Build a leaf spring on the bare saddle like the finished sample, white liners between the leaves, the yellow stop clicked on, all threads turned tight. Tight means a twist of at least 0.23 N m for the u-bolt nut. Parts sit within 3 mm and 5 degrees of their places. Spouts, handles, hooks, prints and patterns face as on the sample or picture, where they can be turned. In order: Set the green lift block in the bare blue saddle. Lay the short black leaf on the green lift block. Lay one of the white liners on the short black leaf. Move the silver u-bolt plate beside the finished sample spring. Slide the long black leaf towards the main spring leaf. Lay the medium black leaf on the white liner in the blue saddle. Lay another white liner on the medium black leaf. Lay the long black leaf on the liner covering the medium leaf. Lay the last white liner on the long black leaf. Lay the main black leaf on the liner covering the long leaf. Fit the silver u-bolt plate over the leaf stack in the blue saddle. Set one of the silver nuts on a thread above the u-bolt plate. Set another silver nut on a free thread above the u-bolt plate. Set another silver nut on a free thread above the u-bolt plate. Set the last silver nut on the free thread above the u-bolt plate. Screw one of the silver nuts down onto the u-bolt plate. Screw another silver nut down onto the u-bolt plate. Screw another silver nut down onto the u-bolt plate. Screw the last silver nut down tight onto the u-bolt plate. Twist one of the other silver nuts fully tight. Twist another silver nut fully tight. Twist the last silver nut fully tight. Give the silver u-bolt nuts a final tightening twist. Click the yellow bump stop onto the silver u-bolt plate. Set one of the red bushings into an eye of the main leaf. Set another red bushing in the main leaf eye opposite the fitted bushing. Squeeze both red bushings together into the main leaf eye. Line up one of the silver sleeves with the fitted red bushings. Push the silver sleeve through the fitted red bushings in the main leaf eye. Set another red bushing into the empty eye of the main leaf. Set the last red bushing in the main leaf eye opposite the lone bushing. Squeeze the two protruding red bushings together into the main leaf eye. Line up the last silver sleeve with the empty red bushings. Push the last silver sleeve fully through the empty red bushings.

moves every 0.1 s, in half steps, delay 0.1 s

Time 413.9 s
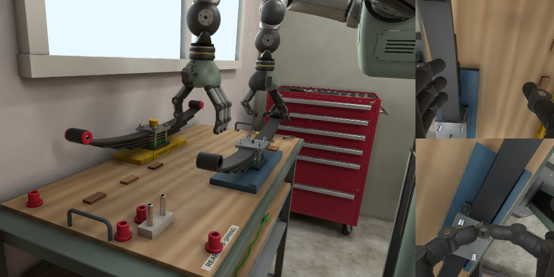C515 R542541491500600501599500511012t500483629i523582643m500513630r477583643e559440552 L494536434501600500409501541093t500556645i523446647m500446647r477446647e517440369

R511532447
R507548473
R505548491
R503532503
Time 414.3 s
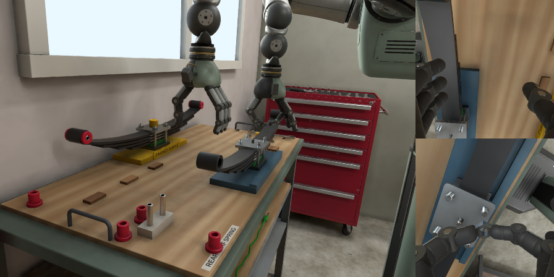C515 R544549480500600501599499510012t500483629i523582643m500513630r477583643e556446545 L494536434501600500409501541093t500556645i523446647m500446647r477446647e517440369

R503514503
hold
hold
hold
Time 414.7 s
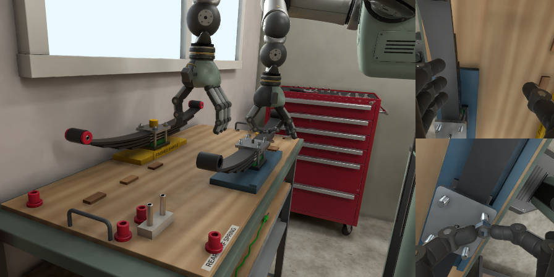C515 R544552481500600501599500511012t500483629i523582643m500513630r477583643e555448545 L494536434501600500409501541093t500556645i523446647m500446647r477446647e517440369

hold
R502498504
R500498504
R502498504
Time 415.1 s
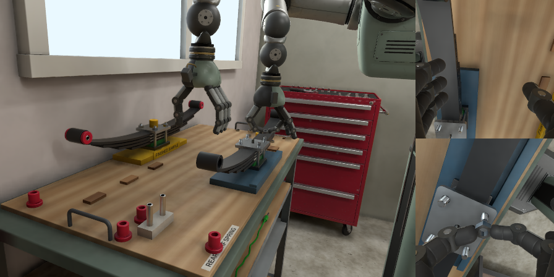C515 R544552481500600501599500511012t500483629i523582643m500513630r477583643e555448545 L494536434501600500409501541093t500556645i523446647m500446647r477446647e517440369

hold
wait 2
R503502501499502503500
R504506500500502504500
R506510499500500504500
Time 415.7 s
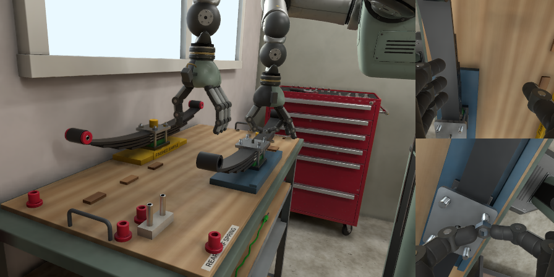C515 R544552481499600500600501510012t500483629i523582643m500513630r477583643e555448545 L494536434501600500409501541093t500556645i523446647m500446647r477446647e517440369

R506512499498498505500
R504510500
R503508501499500503500
R503508501
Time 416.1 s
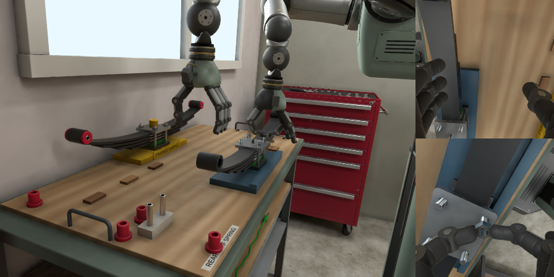C515 R544555481496600500599504510012t500483629i523582643m500513630r477583643e555450546 L494536434501600500409501541093t500556645i523446647m500446647r477446647e517440369

hold
R503502501
R503500501
hold
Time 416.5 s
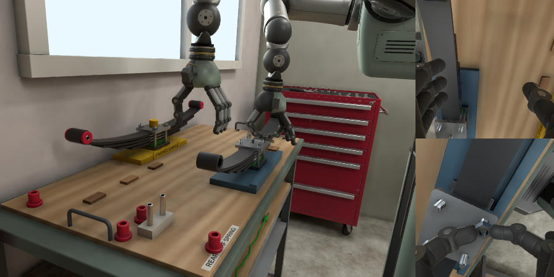C515 R544556481496600499599504510012t500483629i523582643m500513630r477583643e555451545 L494536434501600500409501541093t500556645i523446647m500446647r477446647e517440369

hold
R503500501
R503504501
R503506501
R503506501500506500500
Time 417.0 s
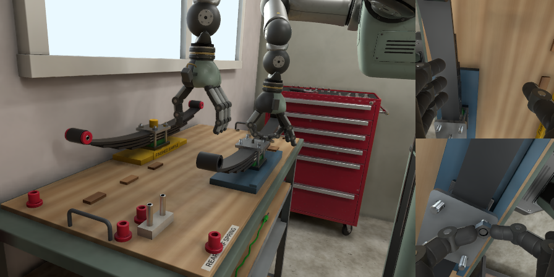C515 R544557481496600499599504510012t500483629i523582643m500513630r477583643e555451545 L494536434501600500409501541093t500556645i523446647m500446647r477446647e517440369

R503502501498534501500
R503500501498566501500
R503500501497588499500t500504498m500495499r500499500e500518504
R503500501496598500500
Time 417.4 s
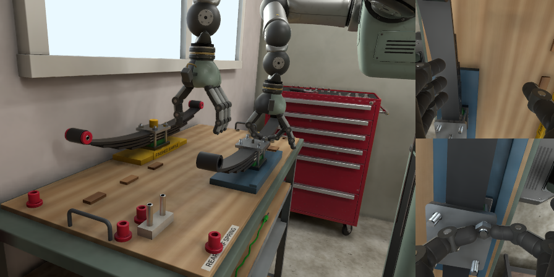C515 R544557481496600500594504467012t500483629i523582643m500513631r477583643e555454546 L494536434501600500409501541093t500556645i523446647m500446647r477446647e517439369

R504500500496600500500e502510504 Le498500505
R505500502496602500500e501500502
R505500502496594500500
R505500502496578500500t500503498m500496498
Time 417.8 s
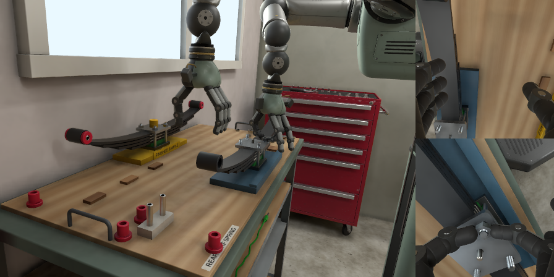C515 R544557481496600499547501412012t500483629i523582643m500513631r477582643e555457547 L494536434501600500409501541093t500556645i523446647m500446647r477446647e517440369

R505500502497546499500t500501499m500499499
R505500502500516500500t500499500m500501500
hold
Rt500498500
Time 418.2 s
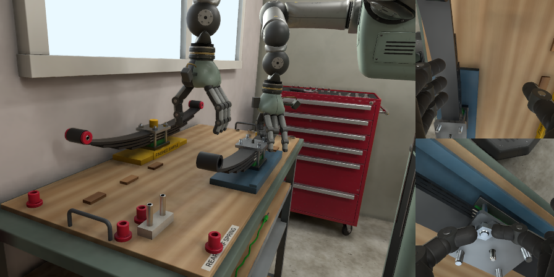C515 R544558481496600499527500404015t500482629i523582643m500515631r477582643e556458548 L494536434501600500409501541093t500556645i523446647m500446647r477446647e517440369

Rm500501500
Rt500496500m500503500
Rt500494500i500507496m500507499r500507496
Rt500496500i500512493m500505499r500513492
Rt500499500i500513492r500515491
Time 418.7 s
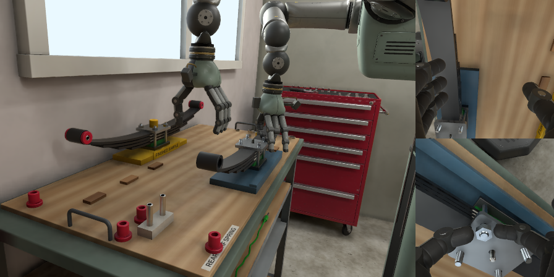C515 R544558481496600499527500404024t500477628i523588640m500520631r477588640e556458548 L494536434501600500409501541093t500556645i523446647m500446647r477446647e517440369

Ri500511493r500512492
Ri500509494r500508494
Ri500507495r500505496
hold
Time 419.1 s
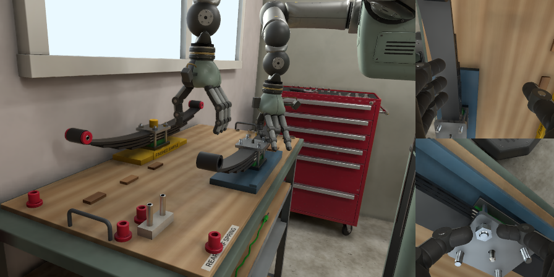C515 R544558481496600499527500404025t500478628i523601631m500520631r477601630e556458548 L494536434501600500409501541093t500556645i523446647m500446647r477446647e517440369

Ri500502498r500502498
R503494501e499488498
R502470504500502500500e500454496
R502448510500506500500t500499500m500501500e505438506
R505460540500520500500e516462535
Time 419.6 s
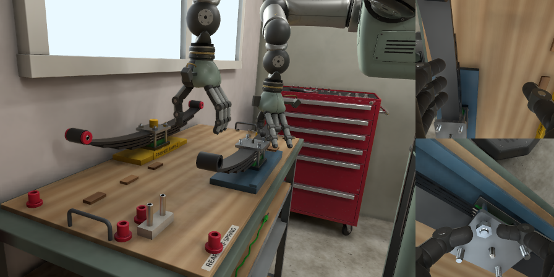C515 R544553481496600499526500404025t500478628i523602629m500520631r477602629e556450548 L494536434501600500409501541093t500556645i523446647m500446647r477446647e517439370

R504482573499536498500e528488566
R505500594499544498500e536504580
R505508603499550498500e544508588
R506512600500550500500e548510586
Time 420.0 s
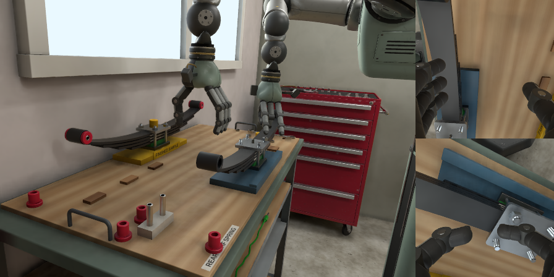C515 R544550497497600500499500400026t500477628i523602629m500521631r477602629e564449565 L494536434501600500409501541093t500556645i523446647m500446647r477446647e517439370

R505512599500550500500e552510575
R508512600499550498500e558508575
R506510600499550498500
R505512603500552500500
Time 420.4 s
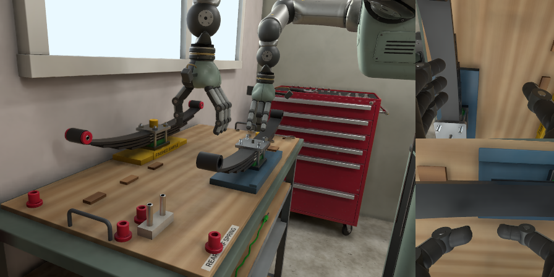C515 R545553519498600500461499408026t500477628i523602629m500521631r477602629e577451582 L494536434501600500409501541093t500556645i523446647m500446647r477446647e517439369

R507514602500552500500
R504512601500550500500
R504512601499550498500
R506512600499550498500e558502537
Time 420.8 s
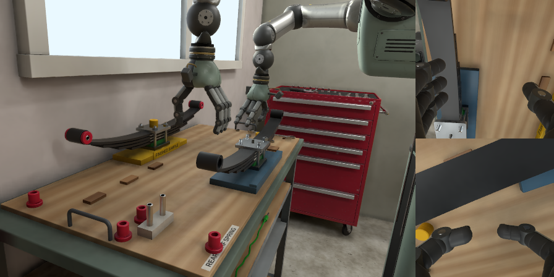C515 R545556542498600500428499430026t500477628i523602629m500521631r477602629e592454594 L494536434501600500409501541093t500556645i523446647m500446647r477446647e517439369

R507512602502550499500
R504510601502550499500
R504512597499550498500
R504518592499546498500
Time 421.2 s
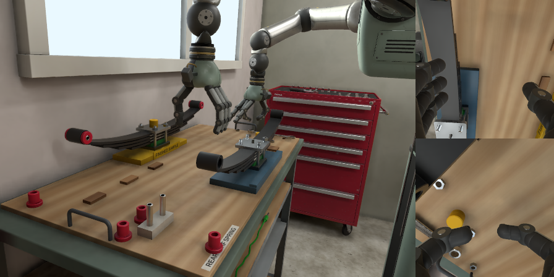C515 R546559565500600500407500463026t500477628i523602629m500521631r477602629e604456600 L494536434501600500409501541093t500556645i523446647m500446647r477446647e517439369

R505528579500540500500
R504540547501524502500
R503548516
R500532500
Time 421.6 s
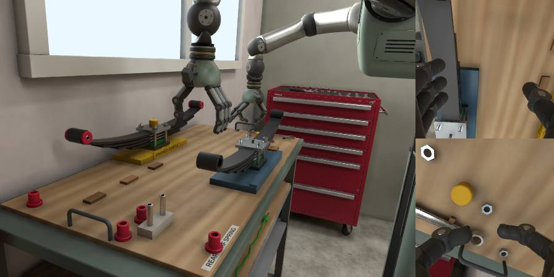C515 R547567579500600499401500486026t500477628i523602629m500521631r477602629e607461602 L494536435501600500409501541093t500556645i523446647m500446647r477446647e517439369

R501510497502500499500
hold
hold
hold
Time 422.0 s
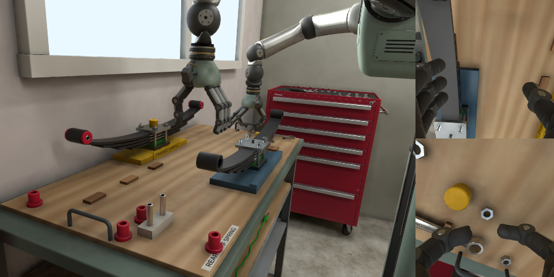C515 R547569579500600500401500486026t500477628i523602629m500521631r477602629e607461602 L494536434501600500409501541093t500556645i523446647m500446647r477446647e517439369

hold
hold
R501498497
Re492494497
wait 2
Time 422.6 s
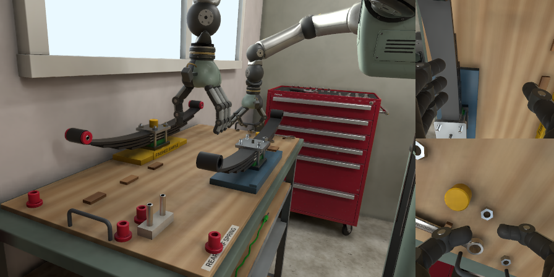C515 R547569579500600500401500486026t500477628i523602629m500521631r477602629e606460601 L494536434501600500409501541093t500556645i523446647m500446647r477446647e517439369

hold
R500516500
R496530500500502500500
R496536500
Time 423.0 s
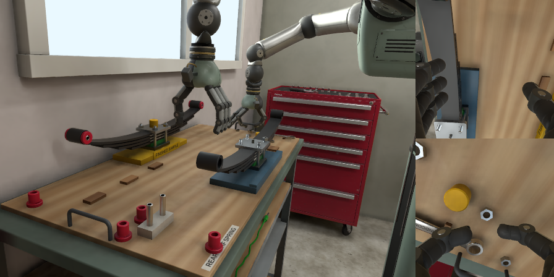C515 R546572579500600500401500487026t500477628i523602629m500521631r477602629e605462601 L494536434501600500409501541093t500556645i523446647m500446647r477446647e517439369

R498534501
R503530501
R502522499
R502516499
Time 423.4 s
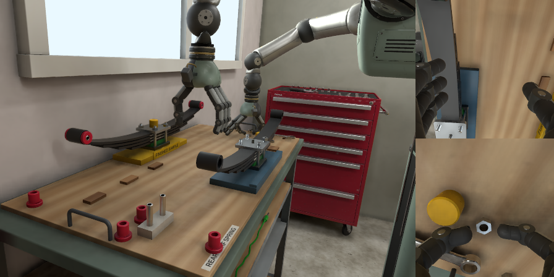C515 R545579579501600500401501487026t500477628i523602629m500521631r477602629e603466600 L494536434501600500409501541093t500556645i523446647m500446647r477446647e517439369

R502508499
R503506501
Rt500500501
Rt500502501m500500501
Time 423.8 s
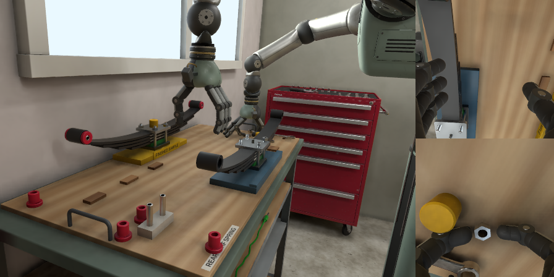C515 R545580579500600500401500487026t500477628i523603629m500521629r477602629e603467599 L494536434501600500409501541093t500556645i523446647m500446647r477446647e517439369

Rt500505501m500496501
hold
hold
Rt500503501m500496501
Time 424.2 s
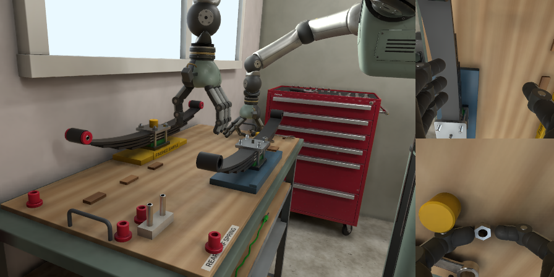C515 R545580579500600500401500487019t500481628i523603629m500517629r477602629e603467599 L494536434501600500409501541093t500556645i523446647m500446647r477446647e517439369

Rm500496501
Rt500503501m500496501
Rm500496501
Rt500499500m500499500
Rt500501499i500496504m500497498r500497503
Ri500494505m500496498r500494505
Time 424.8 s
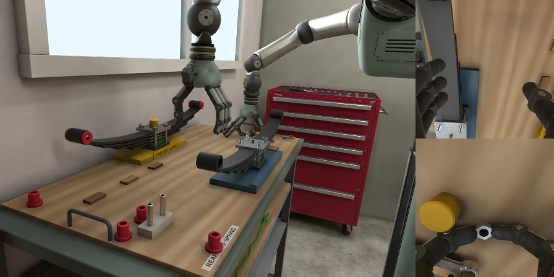C515 R545580579500600500401500487014t500482628i523603629m500514630r477602629e603467599 L494536434501600500409501541093t500556645i523446647m500446647r477446647e517439369

Rt500503499i500494505
R506504499500500500500i500494505r500494505
Ri500494505r500494505
hold
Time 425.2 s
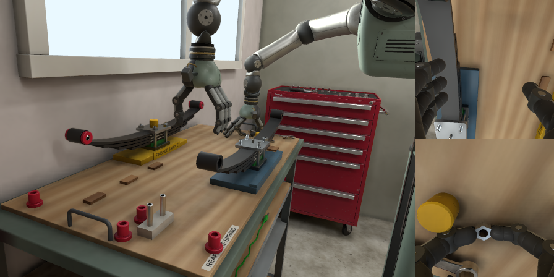C515 R545580579499600500401499487013t500482628i523600631m500513629r477600631e603467600 L494536434501600500409501541093t500556645i523446647m500446647r477446647e517439369

Ri500494505m500496499r500494505
R506500499
R506494499
R506484499i500493505m500495498r500494505
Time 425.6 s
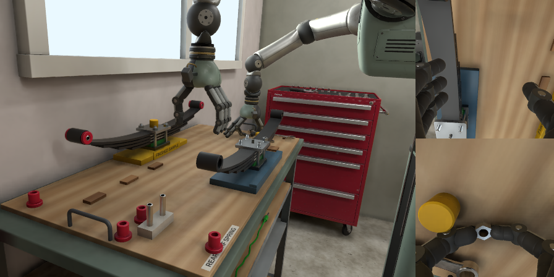C515 R545580579499600500401499487013t500483628i523598633m500513630r477598633e604467600 L494536434501600500409501541093t500556645i523446647m500446647r477446647e517439369

R505474496t500503499i500493505r500494505
R497462475499498498500i500494504r500494504e485476496
R491456447500496500500i500494504r500497502e476478491
R488460424500492500500e464486483
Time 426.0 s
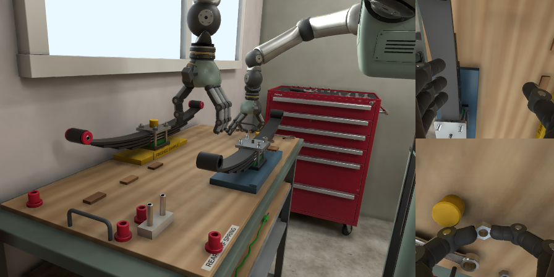C515 R544573573499600500401499486013t500483628i523590639m500513630r477590639e602463600 L494536435501600500409501541093t500556645i523446647m500446647r477446647e517439369

R487470414500492500500i500496503r500497502 Le497502503
R487476409500492500500
R487476409500490500500e444494468
R486474410500490500500i500502498e445488466
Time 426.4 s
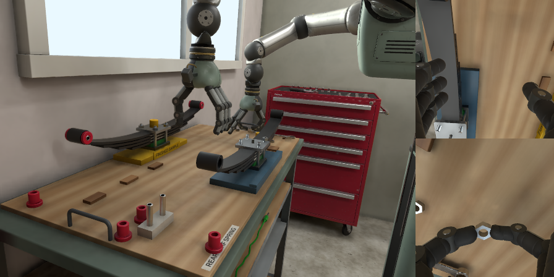C515 R541567553499600500402499479013t500483628i523587642m500513630r477588640e592461594 L494536434501600500409501541093t500556645i523446647m500446647r477446647e517440369

R489476408500490500500i500504497e443494460
R487476409500492500500i500503498e441496456
R487476407498492501500i500498501e444494453
R488476411498492501500
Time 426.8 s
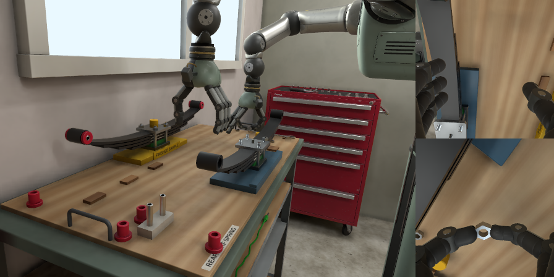C515 R538562535499600500404499473013t500483628i523590639m500513630r477588641e583460588 L494536434501600500409501541093t500556645i523446647m500446647r477446647e517440369

R486474412498490501500
R487476409500490500500e443482436
R487474409500492500500i500498501e442468425
R487476409500492500500e449474431
